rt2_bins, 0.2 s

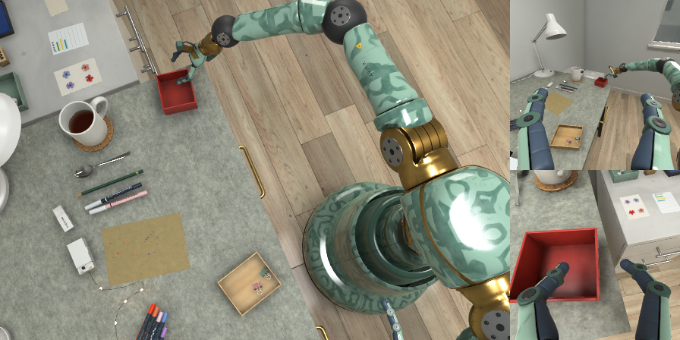R 417 -573 49, 74 -10 -66, -14 -99 -2, 48, tips 0 -30 97, 0 29 97. L 314 68 340, 31 -95 -7, -95 -31 0, 83, tips 0 50 96, 0 -49 97. Camera 431 -58 1047, -9 -21 -97, -92 39 0

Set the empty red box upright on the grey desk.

0 115 130 153 128 128 128 71 128 128 128 128 128 128 128 128 128 128 128 128 0 128 128 128 128 128 128
